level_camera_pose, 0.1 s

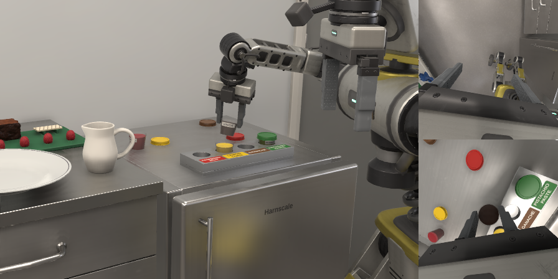R 67 426 1693, -1 95 31, 94 12 -31, 45. L 192 207 892, 0 100 0, -19 0 98, 110. Base. Camera 516, 1 27 96, 100 -3 0
R517606673499595531594512469045 L548552473500600500481500598110 B500500500

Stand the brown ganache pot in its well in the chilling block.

R522606669505591540597505476043
